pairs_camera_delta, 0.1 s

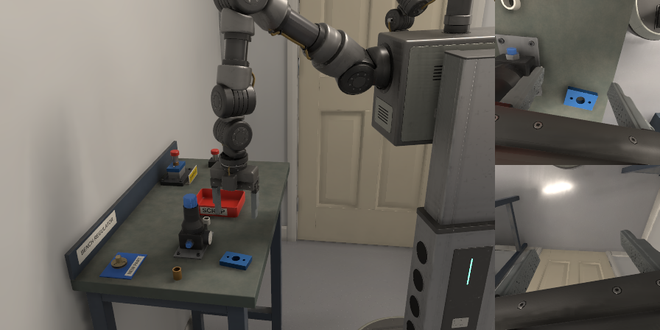R 525 -305 1629, 4 92 39, -99 7 -8, 110. L -29 115 1146, 3 92 39, 95 10 -31, 86. Base. Camera 649, -4 -92 -39

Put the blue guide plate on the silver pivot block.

R: position x=+0 y=+0 z=+0 rotation rx=+0.1 ry=+0.0 rz=+0.0 | L: position x=+1 y=+27 z=-45 rotation rx=+0.0 ry=+1.3 rz=+0.6 | base forward=+0 left=+0 turn_left=+0.0
